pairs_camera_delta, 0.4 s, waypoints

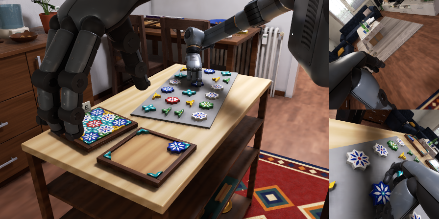R 143 -115 1358, 2 90 43, -8 43 -90, 29, tips 17 15 108, 27 78 109, 6 44 75, -13 40 66. L -65 -15 314, 1 90 43, 63 -34 69, 96, tips 17 13 122, 29 -106 123, 6 -107 125, -18 -107 121. Base. Camera 1285, -1 -90 -44

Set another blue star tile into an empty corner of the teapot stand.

R: position x=+0 y=+0 z=+0 grip=-8 thumb thumb_x=+0 thumb_y=+6 thumb_z=+0 index index_x=-1 index_y=-6 index_z=+0 middle middle_x=+0 middle_y=+0 middle_z=-1 ring ring_x=+0 ring_y=+0 ring_z=+0 | L: position x=+0 y=+0 z=+0 | base forward=+0 left=+0 turn_left=+0.0
